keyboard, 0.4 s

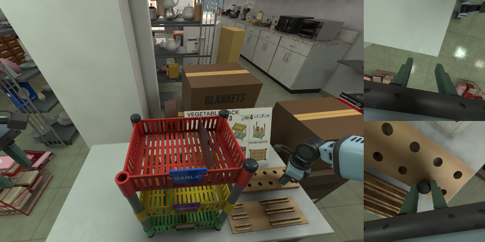R 450 607 325, 0 100 0, 64 0 77, 25. L -384 306 181, 0 100 -1, 9 -1 -100, 45. Base. Head -7 40. Camera 659, 0 64 77, 100 0 0

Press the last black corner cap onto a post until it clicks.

R> a37 r78 s12 x25
